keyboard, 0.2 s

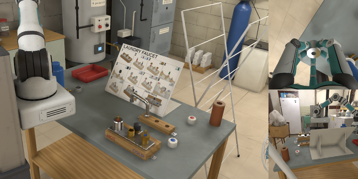R -544 681 1506, -3 100 7, 55 7 -83, 41, tips 0 -25 146, 25 -8 146, 18 24 146, -18 25 146, -26 -8 146. Base. Camera 1609, 3 45 89, 100 -6 0

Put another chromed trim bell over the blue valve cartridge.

> d35 r18 w11 i7 j2 x15
